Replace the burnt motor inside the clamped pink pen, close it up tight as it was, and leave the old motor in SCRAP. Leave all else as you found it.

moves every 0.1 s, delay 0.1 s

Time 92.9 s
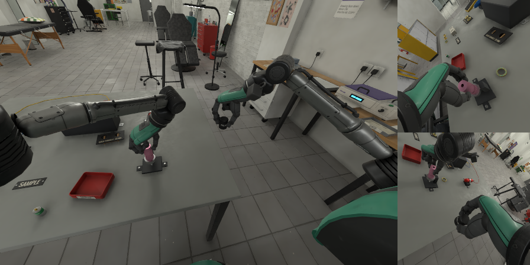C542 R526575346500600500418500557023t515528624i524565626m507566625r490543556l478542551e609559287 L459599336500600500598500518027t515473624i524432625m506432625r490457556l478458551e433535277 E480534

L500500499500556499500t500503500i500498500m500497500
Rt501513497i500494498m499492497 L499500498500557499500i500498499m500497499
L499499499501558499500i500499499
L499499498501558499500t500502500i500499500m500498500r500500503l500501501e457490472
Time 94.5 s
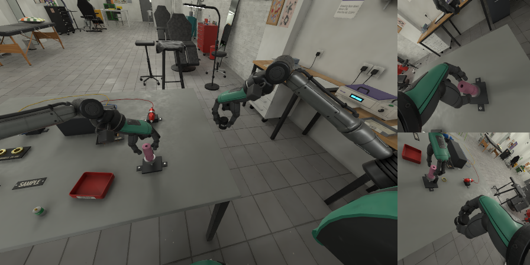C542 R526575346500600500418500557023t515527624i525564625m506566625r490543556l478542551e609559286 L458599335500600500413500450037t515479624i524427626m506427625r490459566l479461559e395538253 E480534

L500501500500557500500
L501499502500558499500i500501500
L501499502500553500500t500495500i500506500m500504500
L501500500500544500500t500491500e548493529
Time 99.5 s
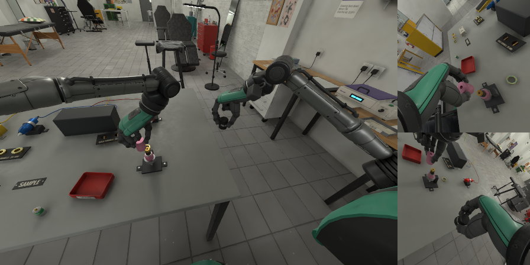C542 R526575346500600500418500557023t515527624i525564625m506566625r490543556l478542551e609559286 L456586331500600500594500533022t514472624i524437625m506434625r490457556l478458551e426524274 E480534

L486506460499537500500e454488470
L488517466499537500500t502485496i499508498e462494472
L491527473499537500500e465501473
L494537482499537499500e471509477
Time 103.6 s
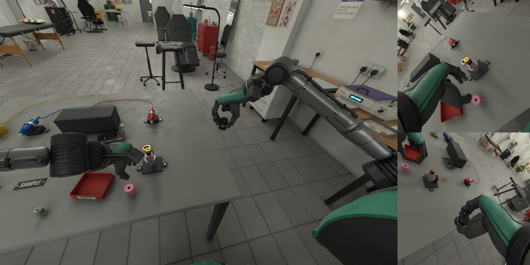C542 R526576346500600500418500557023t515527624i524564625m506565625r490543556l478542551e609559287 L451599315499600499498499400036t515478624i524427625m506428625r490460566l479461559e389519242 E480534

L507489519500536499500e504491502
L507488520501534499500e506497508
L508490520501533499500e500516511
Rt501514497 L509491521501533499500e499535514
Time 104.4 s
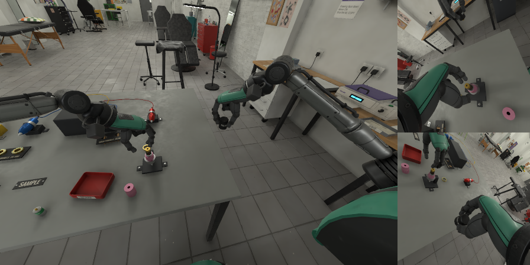C542 R526575346500600500418500557023t515527624i524564625m506565625r490543556l478542551e609559287 L457591332500600500418500442036t515478624i524427625m506428625r490460566l479461559e392527249 E480534

L503511505
hold
L499501499501500500500
hold
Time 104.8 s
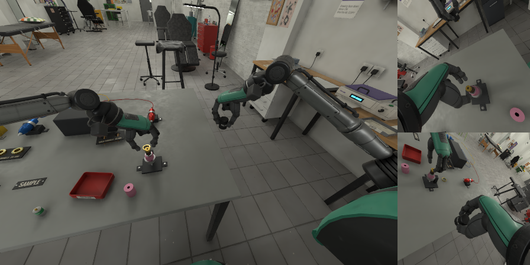C542 R526575346500600500418500557023t515527624i524564625m506565625r490543556l478542551e609559287 L459594335500600500414500448036t515478624i524427625m506428625r490460566l479461559e395531254 E480534

L500500500
L501503501t500496500i500505500m500505500
L501508502
L501512502i500505500m500505500
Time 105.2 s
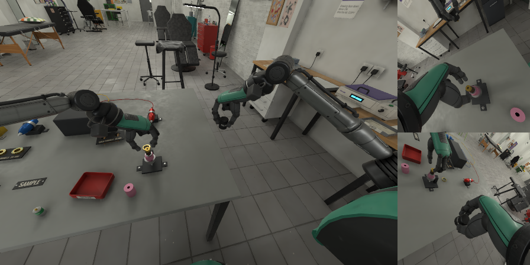C542 R526575346500600500418500557023t515527625i524564625m506565625r490543556l478542551e609559287 L458595335500600500414500448032t515477624i524430625m506430625r490460566l479461559e395532254 E480534

L500513502t500497500i500504500m500504500
L500509501500499500500i500505500m500505500
L500504500500498500500t500497500i500505500m500505500
L500501499500497500500t500497500i500505500m500505500
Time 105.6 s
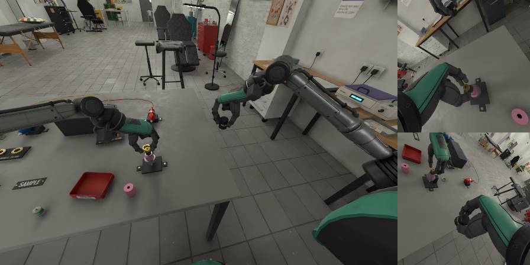C542 R526575346500600500418500557023t515527625i524564625m506565625r490543556l478542551e609559286 L459599336500600500415500448022t515473624i524436625m506436625r490460566l479461559e396534255 E480534

Lt500497500i500505500m500505500
Rt502514496 Lt500497500i500505500m500505500
Lt500497500i500506500m500505500
L500500500t500496501i500506500m501500500
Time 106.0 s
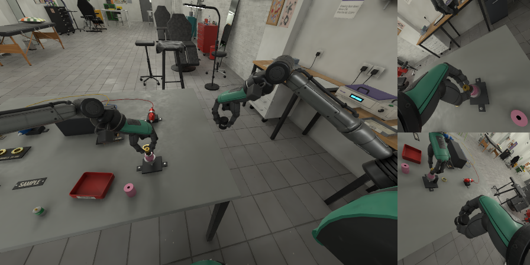C542 R526575346500600500418500557023t515527624i524565625m506565625r490543556l478542551e609559287 L459599336500600500416500446013t515470624i524442626m506442625r490460566l479461559e395534254 E480534

Lt499499501i500500499m500499500
Lt500496499i499503499m500503499r500500499
Lt501492497i499504498m499506498r500500497l500500498
Li499505498l501500497
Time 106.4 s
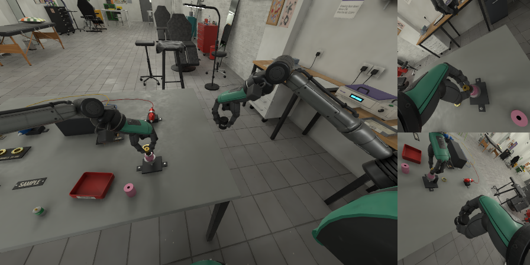C542 R526575346500600500418500557023t516527624i524565625m506565625r490543556l478542551e609559287 L459599336500600500416500446011t515469625i524443626m506442626r490460566l479461559e395534254 E480534

L500497500t501491497i499507498m500507497r500500497
L500492499r500500497l501499497
L497486498500499500500t501491498r500500497e498490497
L491481494500498500500r500500497l500500498
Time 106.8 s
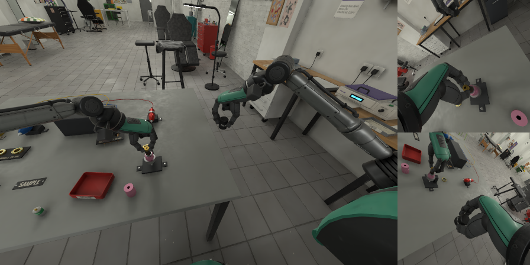C542 R526575346500600500418500557023t516527624i524565625m506565625r490543556l478542551e609559286 L459598335500600500416500446009t515468624i524445626m507444625r490460562l479460555e395533254 E480534

L481482488500496500500t501489497m499506498r500500497l500500498
L469489480500494500500l500500498
L459497475500491500500t502488497r500499498l500499498
L454502472500489500500t502487496i498506498m500506497e476498457
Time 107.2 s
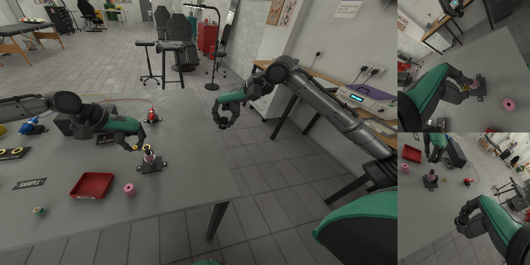C542 R526575346500600500418500557023t516527624i524565625m506565625r490543556l478542551e609559286 L449592330500600500420500440008t515468624i524445626m506444626r490460558l479460553e390530247 E480534

L453505471500488500500r500499499l500499499e479498455
L453507470499488500500i498507497r500499499l500499499
L453508470499487500500
L453508471499487500500r499499499l500499499
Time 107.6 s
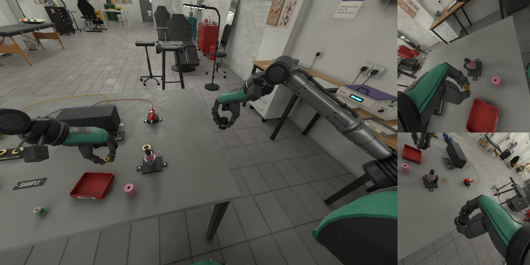C542 R526575346500600500418500557023t516527624i524565625m506565625r490543556l478542551e609559287 L430595318500600500432500427008t516468624i524445626m507445625r490459557l478459551e381530228 E480534

L453508471500487500500
L453508471500487500500
L453509471499487500500i498507498r500498499
Rt500514496i499495499 L453508471499488500500
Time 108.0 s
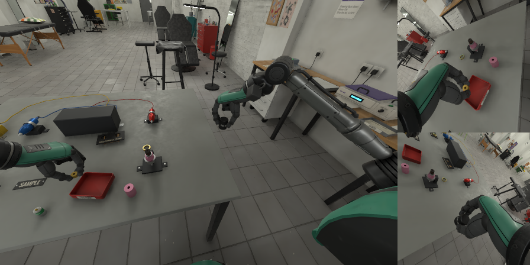C542 R526575346500600500418500557023t516527624i524565625m506565625r490543556l478542551e609559287 L410598306501600501447501415008t516468624i524445625m507445625r490458556l478458551e377534209 E480534

L454509471499489501500
L455512472500490501500
L460516475500492501500
L468518480500495500500
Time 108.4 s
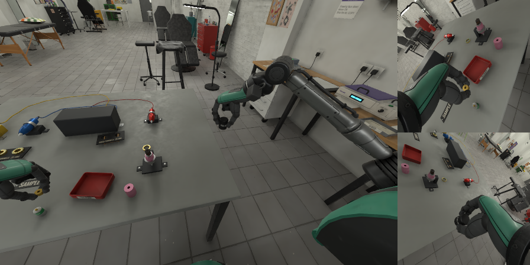C542 R526575346500600500418500557023t515528624i524565625m506566625r490543556l478542551e609559287 L394602296500600500459500409008t516468624i524445626m507445625r490457556l478458551e378537193 E480534

L479519487
L490518494
L497514498
L500507500
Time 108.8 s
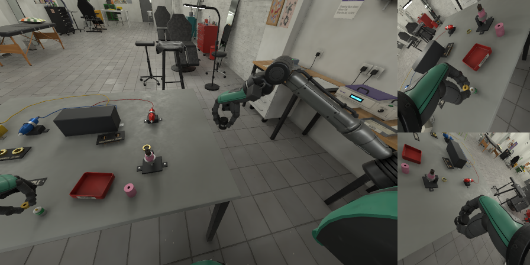C542 R526575346500600500418500557023t515528624i524565625m506566625r490543556l478542551e609559287 L384610290500600500463501407008t516468624i524445626m507445625r490457556l478458551e379538188 E480534

hold
hold
L500505502
L501509503
L501510502
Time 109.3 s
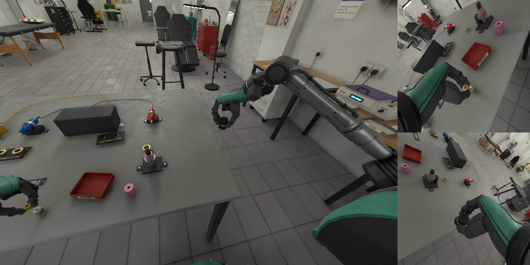C542 R526575346500600500418500557023t515528624i524565625m506566625r490543556l478542551e609559287 L384612290500600500463500407008t516468624i524445626m507445625r490457556l478458551e379538189 E480534

L500507500
L500505499
L500505500
L501505500
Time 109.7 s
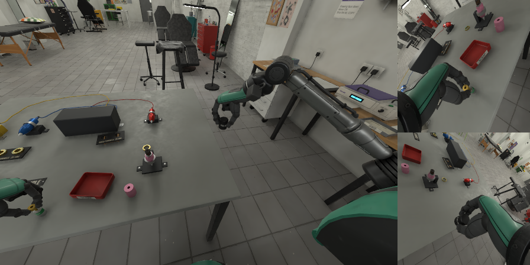C542 R526575346500600500418500557023t515528624i524565625m506566625r490543556l478542551e609559287 L384615290500600500463500407008t516468624i524445626m507445625r490457556l478458551e379539190 E480534

L500505500
L500504500
L500504500t500487496
hold
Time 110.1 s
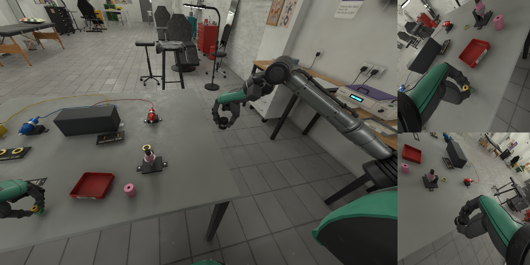C542 R526575346500600500418500557023t515528624i524565625m506566625r490543556l478542551e609559287 L384618290500600500463500407008t516468624i524445626m507445625r490457556l478458551e379539191 E480534

hold
hold
hold
hold
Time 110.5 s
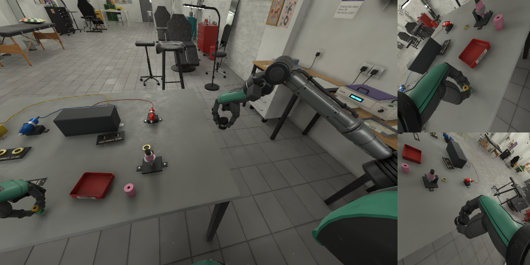C542 R526575346500600500418500557023t515528624i524565625m506566625r490543556l478542551e609559287 L384618291500600501463501407008t516468624i524445626m507445625r490457556l478458551e378539191 E480534

Lm499504499
hold
hold
hold
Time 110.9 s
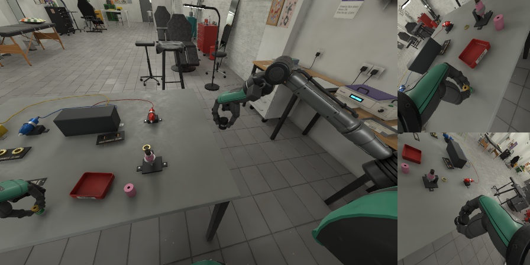C542 R526575346500600500418500557023t515528624i524565625m506566625r490543556l478542551e609559287 L384618291500600501463501407008t516468624i524445626m506445625r490457556l478458551e378539191 E480534

Rt499513496i499494499m501492497 L500500500500500500500
hold
hold
hold
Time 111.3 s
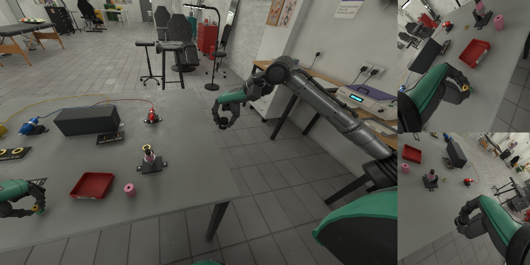C542 R526575346500600500418500557023t514527624i524564626m507566625r490543556l478542551e609559287 L384618291500600501463501407008t515468624i524445626m506445625r490457556l478458551e379539191 E480534

L500500500
hold
hold
hold
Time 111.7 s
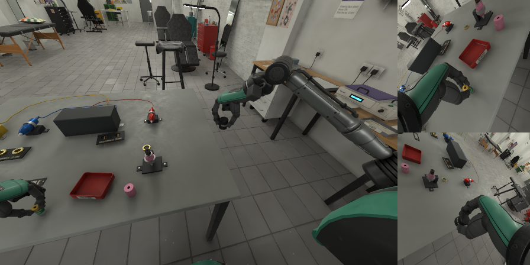C542 R526575346500600500418500557023t514527624i524564626m507566625r490543556l478542551e609559287 L384618291500600501463501407008t515468624i524445626m506445625r490457556l478458551e379539191 E480534

Rt502514496
L500500499500499500500t500493498i499504499m500503499
L500502499500497500500t500499500i500501500m500501500
L499503499500497500500t500501500i500499500m500499500
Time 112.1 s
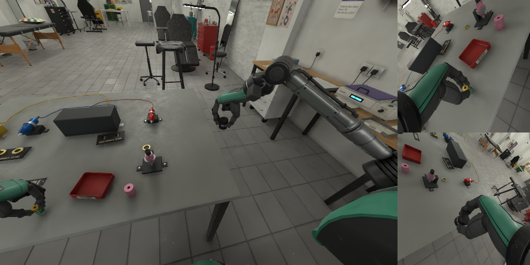C542 R526575346500600500418500557023t515527624i524564626m507566625r490543556l478542551e609559287 L384618291500600501463501407008t515468624i524445626m506444625r490457556l478458551e379539191 E480534

Lt500501500i500498500m500498500
L500502499t500501500i500497500m500496501
Lt500502500i500497500m500496501
L500497499t500504499i500496499m500493501
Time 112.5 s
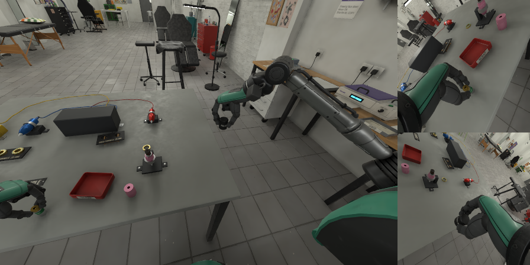C542 R526575346500600500418500557023t515527624i524564626m507566625r490543556l478542551e609559287 L384618290500600501466501406013t515470625i524442626m506443625r490457556l478458551e379539191 E480534

L500487500t500509500i500488499m500488500r500501502l500501501
L501475501t500508500i500488500m500488500r500502506l501502505
L504465502500502500500t500504500i500491500r500502504l500502504
L511461507500505500500r500502506l501502506
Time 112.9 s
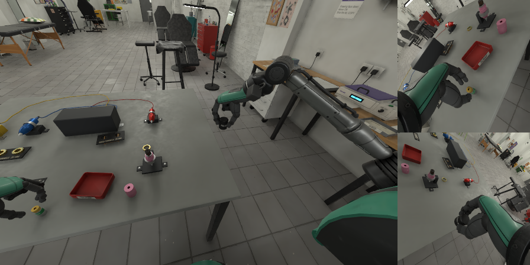C542 R526575346500600500418500557023t515527624i524564626m507566625r490543556l478542551e609559287 L384612291500600501466501406033t515479624i524430626m506430625r490458559l478460554e379538189 E480534

L524464515499508500500t500499500m501499500r500501505
L535472522499510500500l501500504
L543481526500511500500r500500502l500500502
L546488528500513500500r500500501
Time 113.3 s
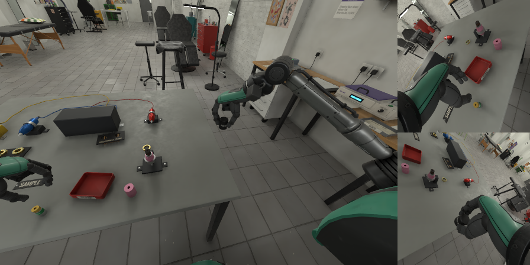C542 R526575346500600500418500557023t515527624i524564626m507566625r490543556l478542551e609559287 L395598297500600500455500411035t515478624i524429625m507428625r490460565l479461559e378537193 E480534

L547492529500514500500r500500501e497493542
L548494529500515499500
L547494530500515499500
Rt502514496 L548495529500515500500
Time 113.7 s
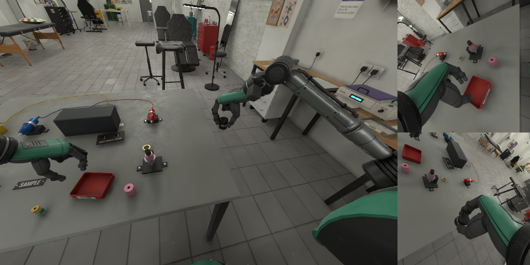C542 R526575346500600500418500557023t515527624i524564626m507566625r490543556l478542551e609559287 L415595309500600500438500422035t515478624i524429625m507428625r490460566l478461559e377535209 E480534

L547494529501514500500
L548494529501514500500e513494547
L548494529500513500500
L547495530500512500500
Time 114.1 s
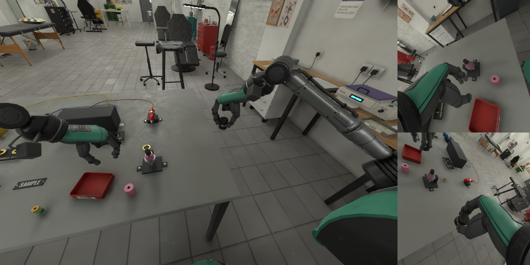C542 R526575346500600500418500557023t516527624i524565626m507566625r490543556l478542551e609559287 L434593321500600500423500436035t515478624i524429625m507428625r490460566l478461559e381533229 E480534

L547497529500510499500
L544499526501508499500e524501539
L537502522501505500500e523500533
L526507516501503500500e517501522
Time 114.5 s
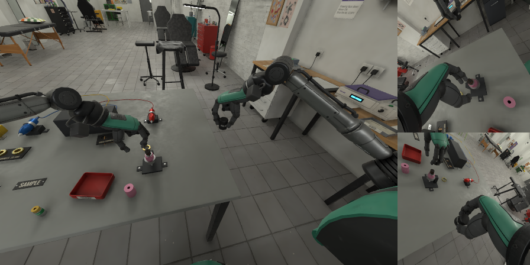C542 R526576346500600500418500557023t516527624i524565626m507566625r490543556l478542551e609559286 L453592333500600499415500447035t515478624i524429625m507428625r490460566l478461559e390533248 E480534

L514512509e509506511
L504512503
L500507500
hold
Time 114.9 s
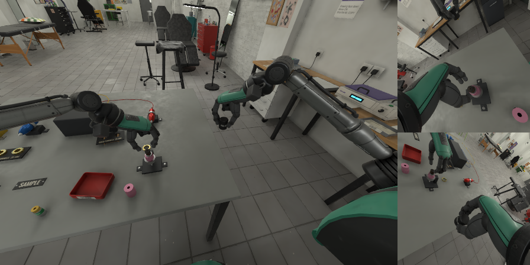C542 R526575346500600500418500557023t516527624i524565626m507566625r490543556l478542551e609559286 L458596336500600500414500449035t515478624i524429625m507428625r490460566l478461559e395535254 E480534

hold
L500507499t500498500i500502500m500503500
L500513498t500495500i500505500m500505500
L500515498m500505500
L500512498500499500500t500496500i500505500m500505500
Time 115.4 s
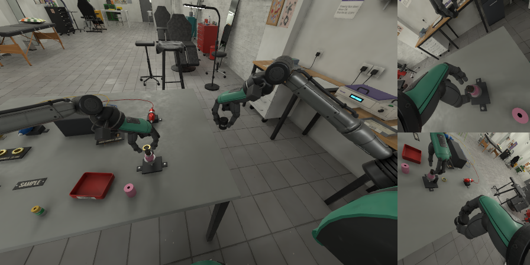C542 R526575346500600500418500557023t516527624i524565626m507566625r490543556l478542551e609559287 L458599336500600500414500449030t515476624i524431625m507431625r490460566l478461559e395536254 E480534

L500507499500498500500t500496500i500505500m500505500
L500503499500497500500t500496500i500505500m500506500
L500500500500497500500t500496500i500505500m500506500
Lt500496500i500505500m500506500
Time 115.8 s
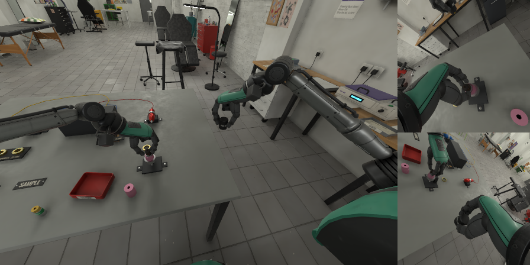C542 R526575346500600500418500557023t516527624i524565626m507566625r490543556l478542551e609559287 L458602336500600500415500447018t515471624i524437625m507437626r490460566l478461559e395538254 E480534

Lt500496500i500505500m500500499
Lt500499500i500501500m500502499
Lt500494498i499503499m499505498r500500499l501500499
Lt501490497i499504498m499507498r500500497l501500497
L499498500i499505498
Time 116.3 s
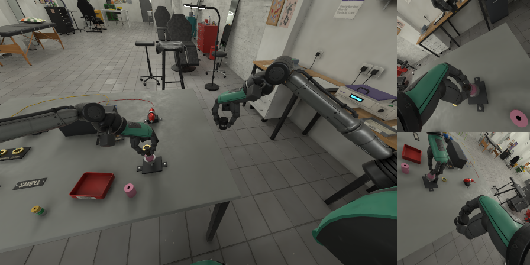C542 R526575346500600500418500557023t516527624i524565626m507566625r490543556l478542551e609559287 L458602336500600500416500445013t515468624i524441626m506440626r490460565l479461559e395537254 E480534

L499494500t501490497i499506498m500507498r500500497l501500497
L499488499r500500497l501499497
L499481498t500489497m500507497
L495478497500499500500t500487496i498507498m500508496r500500497l500500498e496487495
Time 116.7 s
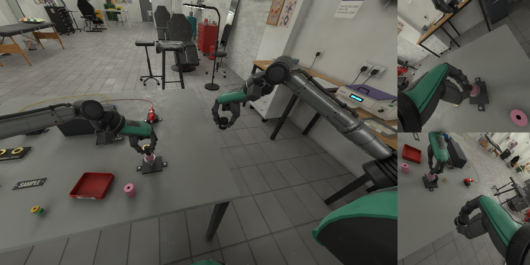C542 R526576346500600500418500557023t516527624i524565626m507566625r490543556l478542551e609559286 L458600335500600500416500445012t516468624i524441625m506441626r490460561l479461555e395537254 E480534

L484484492500497500500t500489497i498506498m500507497l500500498
L472492486500496501500t500490497i499505498m500506497r500499497l500500498
L460500481500493500500l500499498
L453505478500491500500e477501462
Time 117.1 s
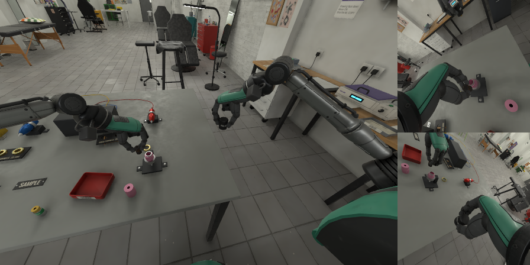C542 R526576346500600500418500557023t516527624i524565626m507566625r490543556l478542551e609559286 L450594332500600500419500442012t515468624i524442625m507441626r490459558l479460552e391533248 E480534

L449510476499490500500m499506498r499499499l500499499e479501460
L449512476500490500500e482503460
L450514476500490500500e485505460
L452517476499491501500t501490497r500499499l500499499e488506462
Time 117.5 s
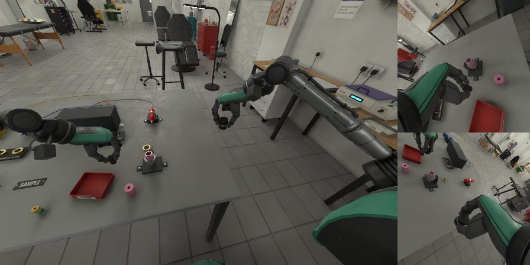C542 R526575346500600500418500557023t516527624i524565626m507566625r490543556l478542551e609559287 L429598322500600501428501431012t515468624i524442625m506441626r490458557l478459551e382534232 E480534

L457519479499493501500e492506469
L464523482499494500500e495508477
L477522489e498507488
L490520495
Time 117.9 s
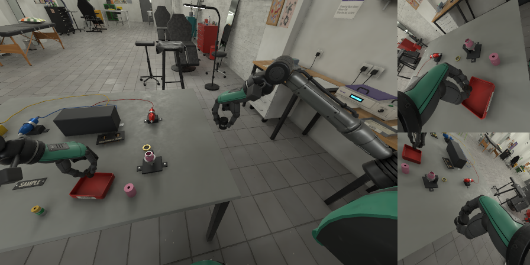C542 R526575346500600500418500557023t516527624i524565626m507566625r490543556l478542551e609559287 L413607314500600500436500424011t515468624i524442625m506441626r490458556l478458551e378537219 E480534

L498512499
hold
hold
hold
L500506500
